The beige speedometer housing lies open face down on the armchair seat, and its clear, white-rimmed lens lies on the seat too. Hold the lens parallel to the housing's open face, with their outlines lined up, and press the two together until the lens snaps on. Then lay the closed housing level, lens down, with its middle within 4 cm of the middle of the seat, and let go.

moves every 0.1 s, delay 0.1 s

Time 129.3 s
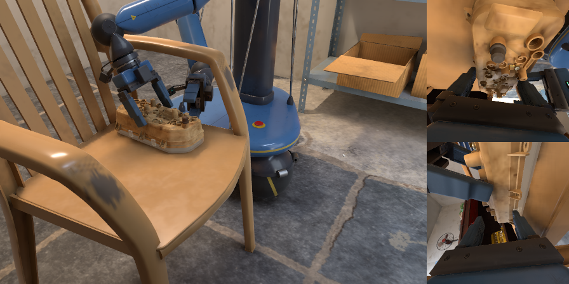C531 R486603461488510401501600510064e476546577 L465604458544587479556491582091e505525506

R501499506 L500500500
R502498512501499499500 L500498500499500500500
R502497516 L501495500
R502498517 L500492500
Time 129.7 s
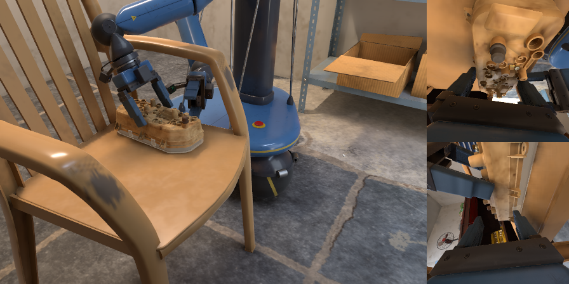C531 R487603466488511401501599511066e474547584 L465604458544587479556492582091e506527507

R502499514 L500491500
R501499509 L500492500500500500500
R500500505
L500498500
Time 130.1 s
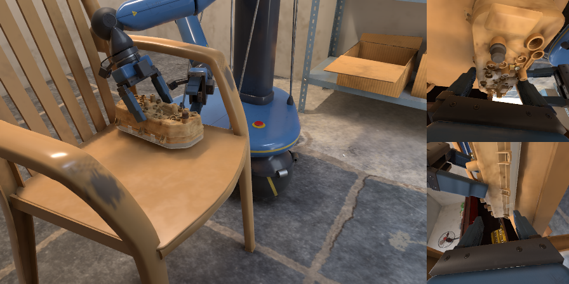C531 R487603470488511401502599511066e473548588 L465601458544587479556492582091e507527508

R501500500
hold
R499499500 L500499500500501500500
R495498502500502498500 L500497497500502500500
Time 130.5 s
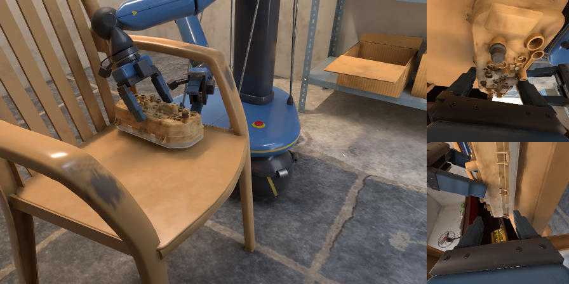C531 R487603470488511401502599511066e473548588 L465601458544587478557492582091e507528508

R490496505501503496500 L500494494500504500500
R484496509502505494500 L500493490500506500500
R479498512503508492500 L501494488500508499500
R476500514504510490500 L501496485500510500500
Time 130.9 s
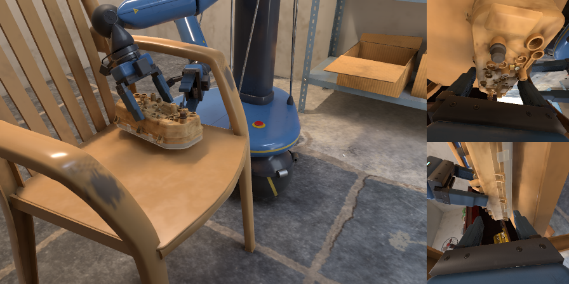C531 R481601474482515403512598513066e471548594 L465599454542587475564492577091e508528508

R475502516504511489500 L501498483500510500500
R476503517505510489500 L502499481500510500500
R478504518505510488500 L502499480500511500500
R480506520505510487500 L502500481499511499500
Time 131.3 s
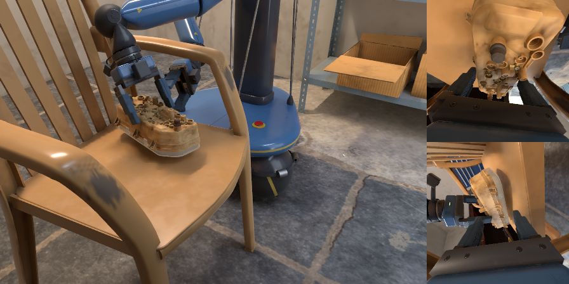C531 R470603481471526408531594517066e468548602 L466598446537587469575491565091e510529506

R481508521505509487500 L501500481499510499500
R483509523506508486500 L501499481500510500500
R486509524506508486500 L501499481500511500500
R491508523506507485500 L501499481500511500500
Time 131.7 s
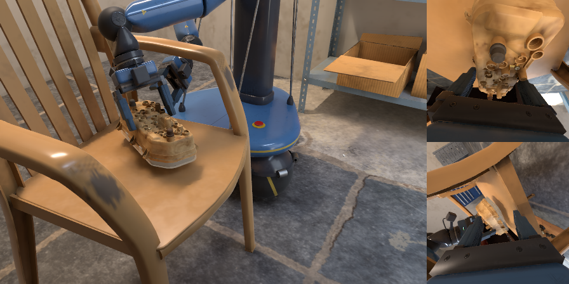C531 R463606491466540415552583519066e467547611 L466599437532587463585491552091e511529504

R495508523507506484500 L502499481500510500500
R499507523507505483500 L502499482500510500500
R503505522506503483500 L502501484499509500500
R506501518505501485500 L501506488499506500500
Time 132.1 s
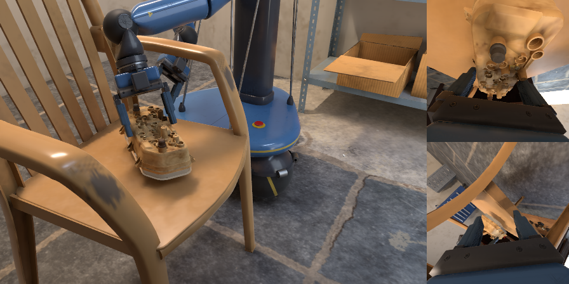C531 R463609501473556422573565521066e466546620 L467599429526587458592491539091e513529501

R507499514504500487500 L500511492500504500500
R507499509502500491500 L500511496
R505499505501500495500 L499508499500501500500
R503499502 L499504500
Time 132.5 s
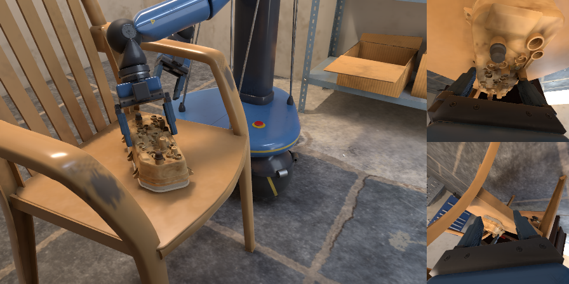C531 R465609506481562424581553524066e466544624 L467604427524587457593491535091e512527499

R501500501500500499500
R500500500
hold
L501501501500500500514
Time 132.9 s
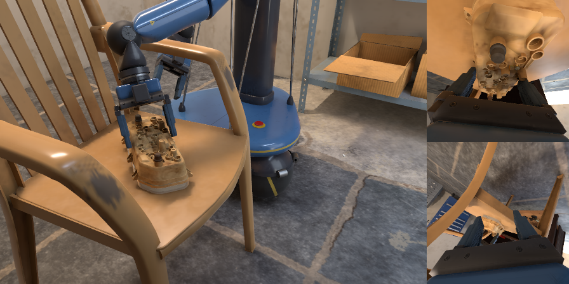C531 R466609506482562424582553524066e466544625 L467604427524587457593491535091e512527499

hold
hold
hold
hold
hold
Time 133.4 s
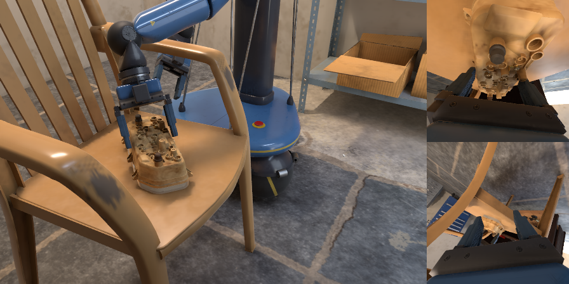C531 R466609506482562424582553524066e466544625 L467605427524587457593491535094e512527499

hold
L500488501
L499474502
L496461505
L495455509
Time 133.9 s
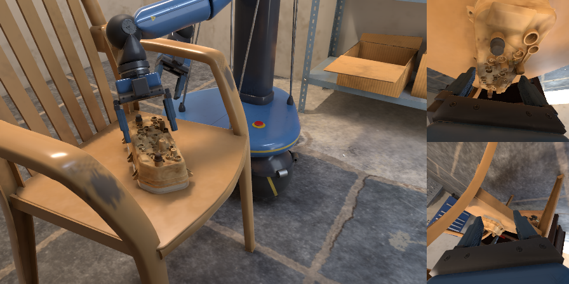C531 R466609506482562424582553524066e466544625 L467597428524587457593491535094e514530502

L494455512
L494459512
L494468509
L496478505
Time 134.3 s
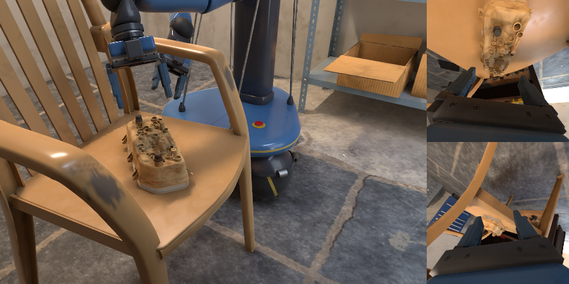C531 R466609506482562424582553524066e466544625 L464579433524587457593492535094e515531505

L498489502
hold
hold
hold
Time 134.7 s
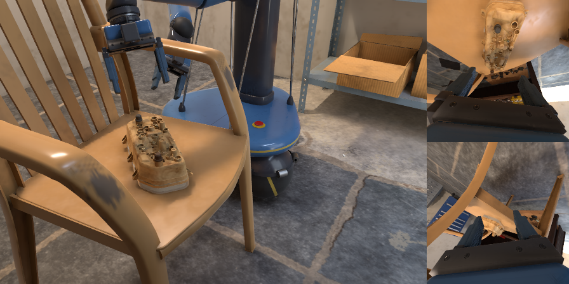C531 R466609506482562424582553524066e466544625 L464575434524587457593491535094e514531505

hold
hold
hold
hold
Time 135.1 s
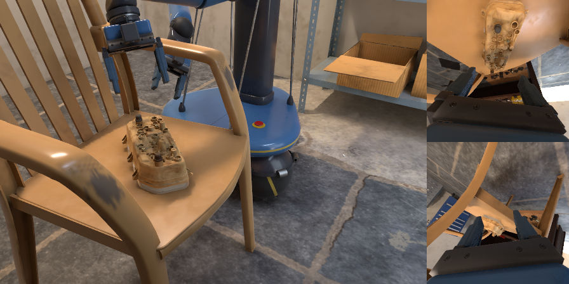C531 R466609506482562424582553524066e466544625 L463575434524587457593491535094e514531505

L500499500
hold
hold
hold
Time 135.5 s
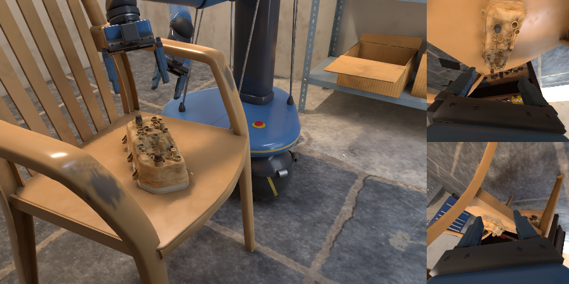C531 R466609506482562424582553524066e466544625 L463575434524587457593491535094e514531505

done
